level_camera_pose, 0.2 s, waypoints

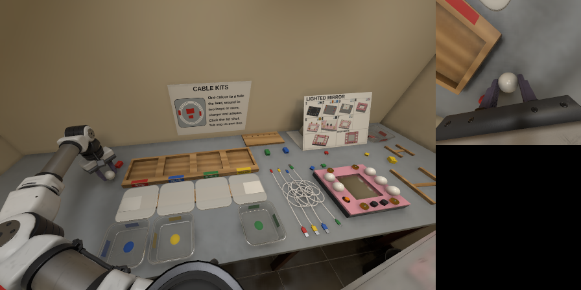R -495 539 434, -1 100 0, -48 0 -88, 39. Base. Head -20 40. Camera 579, 0 64 77, 100 0 0
R376635358499600500452500412039 B500500500 E500500

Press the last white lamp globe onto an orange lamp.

R377625358499600500453500412031
